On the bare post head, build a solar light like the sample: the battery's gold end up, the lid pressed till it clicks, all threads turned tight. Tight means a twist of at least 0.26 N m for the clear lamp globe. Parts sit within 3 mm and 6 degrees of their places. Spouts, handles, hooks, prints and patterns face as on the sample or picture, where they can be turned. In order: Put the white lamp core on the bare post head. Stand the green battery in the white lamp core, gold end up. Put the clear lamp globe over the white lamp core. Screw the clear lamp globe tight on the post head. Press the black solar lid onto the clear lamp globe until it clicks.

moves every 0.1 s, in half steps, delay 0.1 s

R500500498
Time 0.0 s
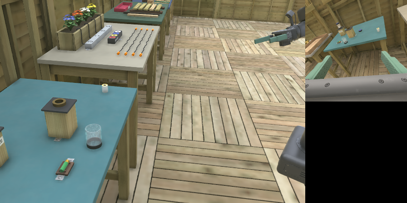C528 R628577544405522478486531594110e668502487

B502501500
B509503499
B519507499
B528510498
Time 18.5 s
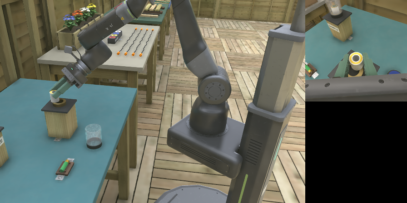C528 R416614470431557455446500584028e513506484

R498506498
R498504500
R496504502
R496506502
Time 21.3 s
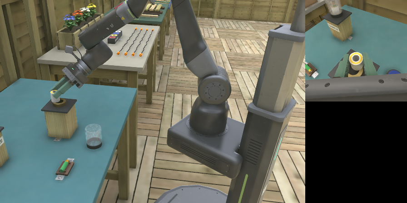C528 R416614470431556455446500584028e513506485

R500506498
hold
R500506498
hold
R498504498
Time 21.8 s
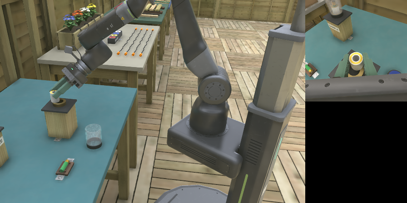C528 R416614469431557455446500584028e513506484

R496506498
hold
R500506498
R498504500
hold
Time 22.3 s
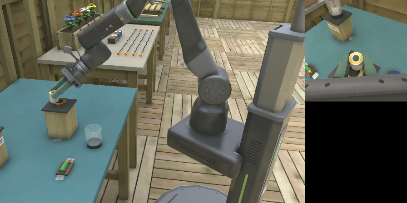C528 R415614469431557455446500584028e513506484

R498506500
R498506502
hold
R498504504
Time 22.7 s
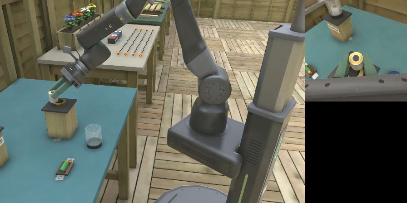C528 R415614469431557455446500584028e512506484

R498504504
R498506504
hold
R500504504
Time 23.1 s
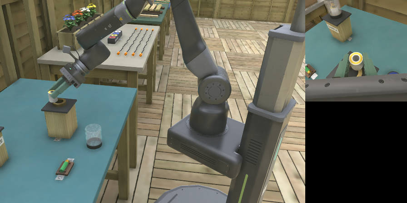C528 R414614470431557455446500584028e512506484

R503504506
hold
R504506504
hold
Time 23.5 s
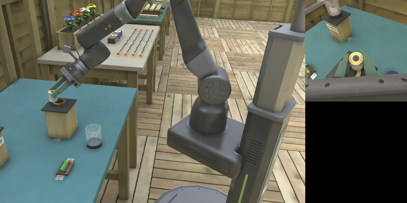C528 R414614470431557455446500584028e512506485

R504504504
R504504504
R506506503
hold
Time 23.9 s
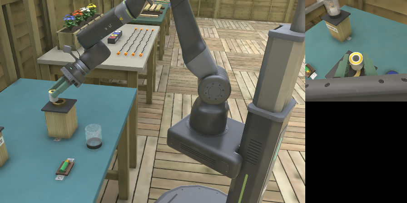C528 R414614471431557455446500584028e512506485

R506504501
R506504501
hold
R506506499
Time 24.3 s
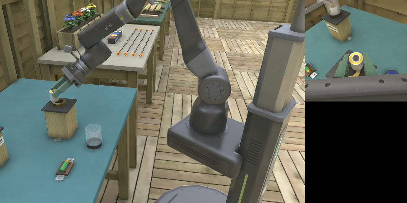C528 R415614471431557455446500584028e513506485

R506504499
R508504499
R506506497
R506506497
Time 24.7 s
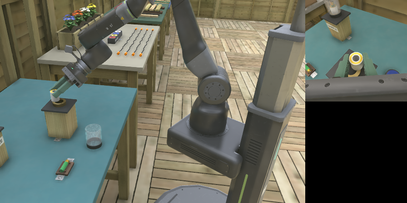C528 R415614471431557455446500584028e513506485

R506504497
R506506495
hold
R506504495
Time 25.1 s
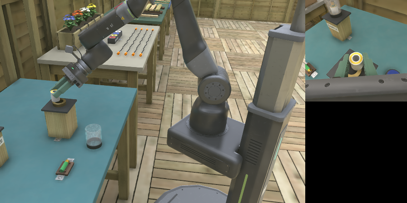C528 R416614471431557455446500584028e513506485

R504506496
R504506496
R504506496
R503506494
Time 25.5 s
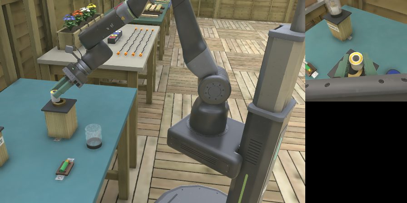C528 R416614470431556455446500584028e513506485

hold
R502506496
hold
R500504496
hold
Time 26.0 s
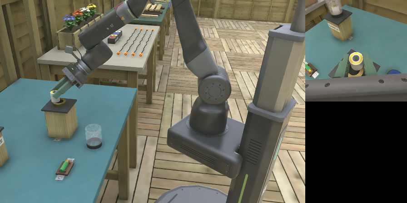C528 R416614470431557455446500584028e513506484

R500506496
hold
R500506500
R498506500
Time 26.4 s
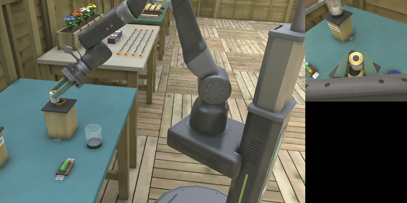C528 R416614469431557455446500584028e513506484

R496506498
hold
R498504500
R498506502
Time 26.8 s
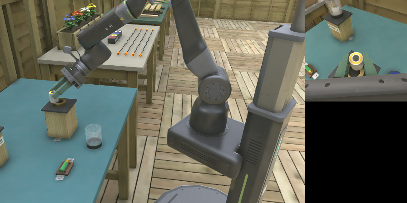C528 R415614469431557455446500584028e513506484

hold
R498504502
hold
R496506502
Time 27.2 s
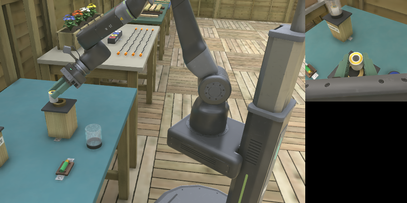C528 R414614469431557455446500584028e512506484

R498506504
R500504504
hold
R502506504
R503504506
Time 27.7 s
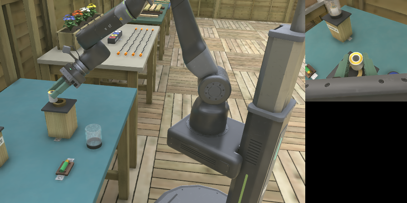C528 R414614469431557455446500584028e512506484

hold
R500506504
R502504504
hold
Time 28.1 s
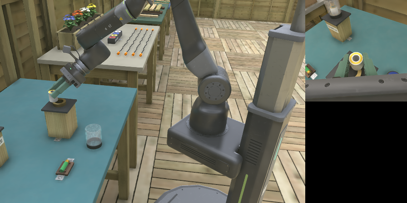C528 R414614470431557455446500584028e512506485

R504506504
hold
R504504504
R506504501
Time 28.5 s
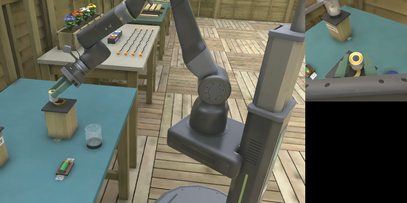C528 R414614471431557455446500584028e512506485

R508504501
hold
R506506497
R506506497
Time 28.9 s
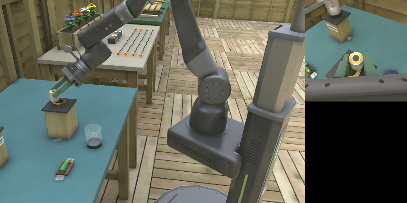C528 R415614471431557455446500584028e513506485

R506504497
R506504495
R506506495
R504506496
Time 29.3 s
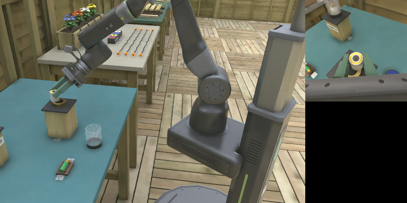C528 R415614471431557455446500584028e513506485

R501506494
hold
R500506498
R498504502500504498500
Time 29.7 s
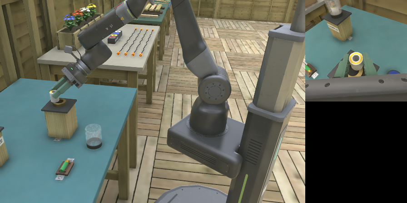C528 R415614470431557455446500584028e513506484

R498506502
R500506500502498500500
R502504500502494500500
R502506502500494498500
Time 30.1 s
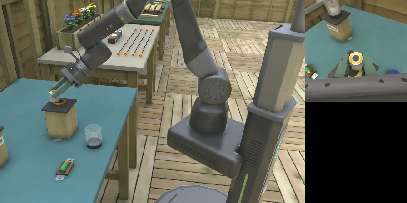C528 R415614470430557456447500585028e513506484

R500506502500500500500
R500504502502506500500
R502504502502508498500
R504506500500502498500
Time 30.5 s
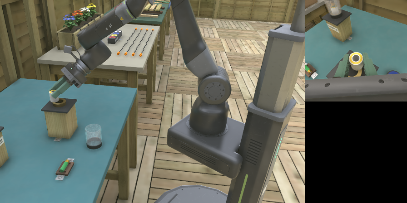C528 R415614470431557456446500584028e513506485

R504506500500494500500
R504504502500492500500
R502506502500498498500
R502506500502504498500
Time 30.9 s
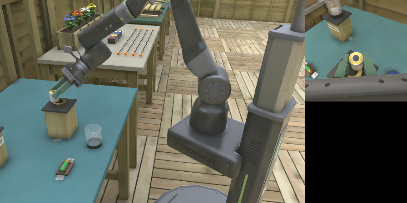C528 R415614470431556454445500583028e512506485

R502504500502508500500
R504504500500504500500
R504506498500496498500
R502506498500492498500
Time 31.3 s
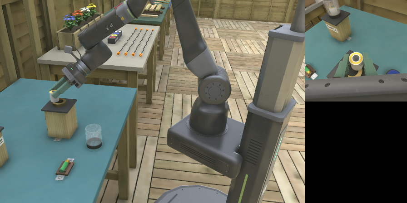C528 R415614470430556457448500585028e513506484

R502504498
R502506498502502500500
R500506498502508500500
hold
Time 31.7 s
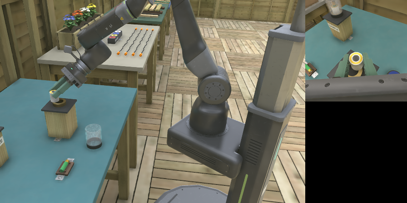C528 R415614470431557455445500584028e513506485

R500504500500498498500
R500504500
hold
hold
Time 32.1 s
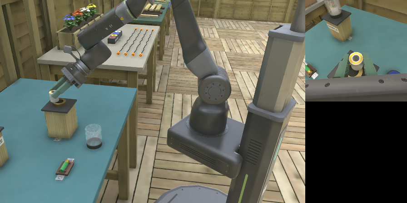C528 R415614470431557455446501584028e513506484

R510498499
R518492496
R522492496
R520496498
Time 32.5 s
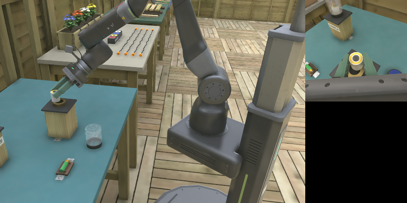C528 R416613469431557456446501584028e514505484

R514498500
hold
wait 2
R502498500
R504496500
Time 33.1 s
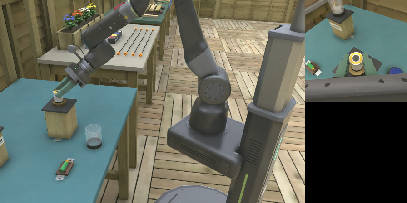C528 R419613469431557456446501584028e516504484

R506498499
R504502502
R502506502
R502508500
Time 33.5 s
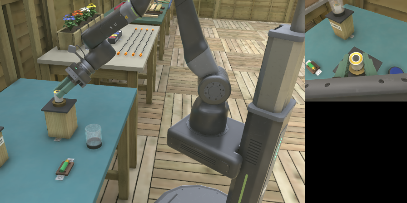C528 R419613469431557456446501584028e516504484

R502510500
R502510500
R502508500
R502508500
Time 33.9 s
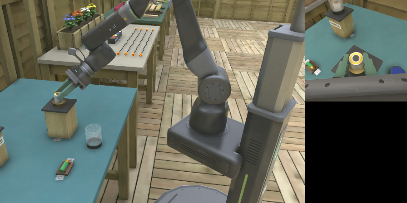C528 R419616469431557456446501584028e514505484

R502508502
R502508502
R502498500
hold
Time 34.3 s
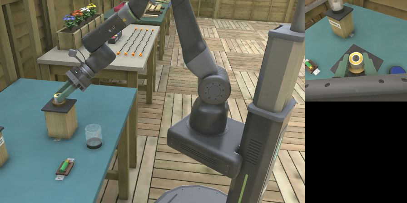C528 R419617469431557455446500584028e513506485

R502498500
hold
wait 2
R502498500500500502518
hold
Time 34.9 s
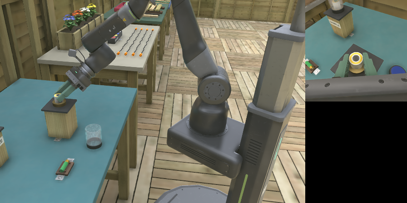C528 R419617469431557456446501584028e513506485

hold
hold
hold
hold
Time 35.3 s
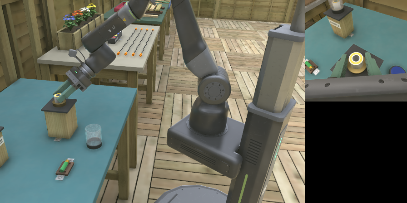C528 R419617469431557456446500584046e513506485

hold
R506490501
R508480503500498500490
R512458499502492498500
R513440489506486495500
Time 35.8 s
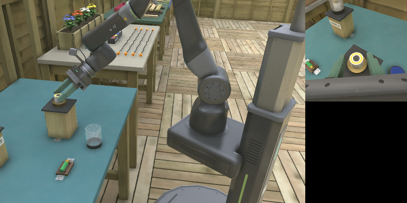C528 R420616469431557456446500584046e515505485

R518452458511476495500
R522480427515468492500
R527510413515466490500
R531528414515466490500
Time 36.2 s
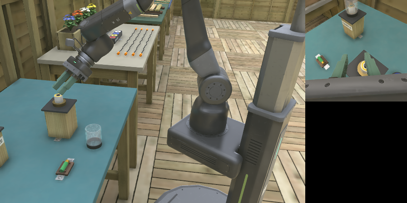C528 R423607464439562450435497576036e522501480

R531538418515464490500
R531542420515464492500
R532548422515464492500
R532552426515464490500
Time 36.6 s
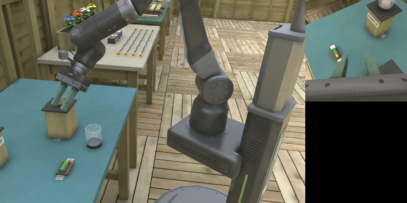C528 R429614443460573444416495554036e518503473

R533556430515464490500
R531560436515466490500
R528564445515466492500
R523564453515468492500
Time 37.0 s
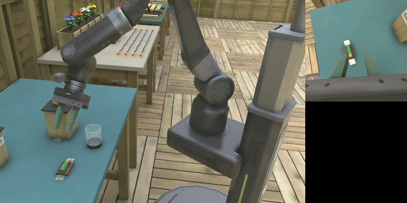C528 R436626428480581445404496529036e510508464

R515552470511476493500
R510536485506484495500
R506518495
R504504500500498500500
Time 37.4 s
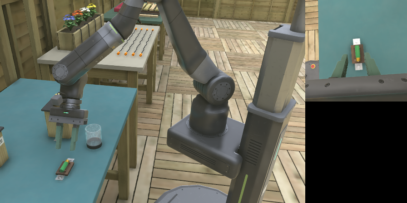C528 R439638421494586450401499511036e502515457

hold
hold
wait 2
R496512500
R492530499500502500500
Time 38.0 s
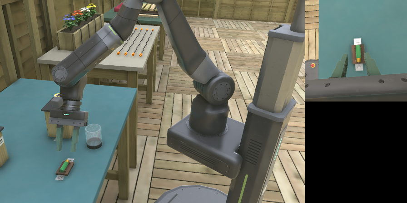C528 R439639421494586450401499510036e502515457

R491548495
R495554492500502500500
R499542494
R502522498
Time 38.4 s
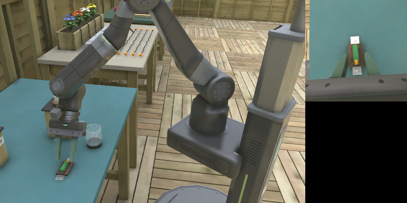C528 R437649419494586450401500511036e495520454

R502508500
hold
hold
R502498502500500500473
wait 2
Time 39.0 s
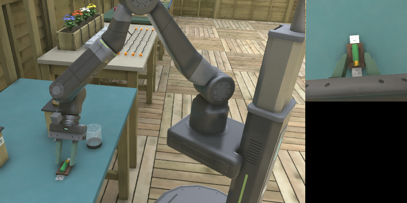C528 R437651419494586450401500512036e493522454

R502498500
hold
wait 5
R498498502
hold
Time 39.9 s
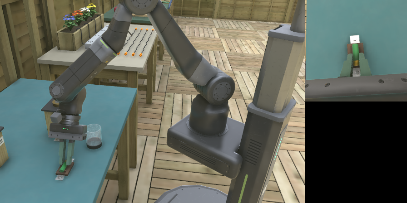C528 R437651419494586450401500512012e494522454

hold
R498490500
R498482502502500502500
R499468506509496505500
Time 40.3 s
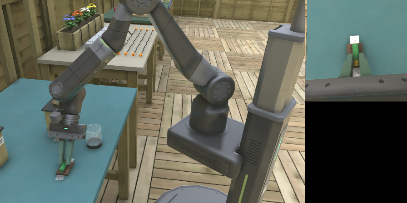C528 R437650419494587450401500512012e494522454

R501460512517492508500
R498456522525486511500
R495458531532484513500
R494460535534482512500
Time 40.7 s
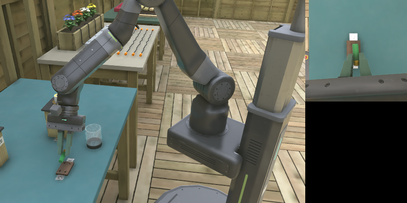C528 R436642423492592462400493503012e500517453

R492462535534482514500
R492462537534482514500
R490462539534482514500
R490462541534482514500
